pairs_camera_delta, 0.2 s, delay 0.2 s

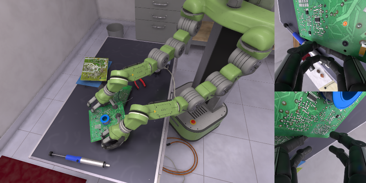R -222 79 890, -57 54 62, -56 30 -77, 43, tips 18 -31 147, 18 28 147, -18 28 147, -18 -28 147. L -147 247 781, -61 62 50, 77 31 56, 0, tips 18 5 144, 18 -4 145, -18 -5 144, -18 4 144. Camera 818, -2 -64 -77

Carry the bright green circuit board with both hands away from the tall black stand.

R: position x=+23 y=-6 z=-5 rotation rx=-0.9 ry=+2.4 rz=+2.0 grip=-17 thumb thumb_x=+2 thumb_y=+19 thumb_z=-6 index index_x=+0 index_y=+0 index_z=+0 middle middle_x=+0 middle_y=+0 middle_z=+0 ring ring_x=+0 ring_y=+0 ring_z=+0 | L: position x=+7 y=-15 z=+5 rotation rx=+0.0 ry=+1.3 rz=+1.5 thumb thumb_x=+0 thumb_y=-24 thumb_z=-15 index index_x=+0 index_y=+37 index_z=-27 middle middle_x=+0 middle_y=+36 middle_z=-25 ring ring_x=+0 ring_y=-35 ring_z=-25
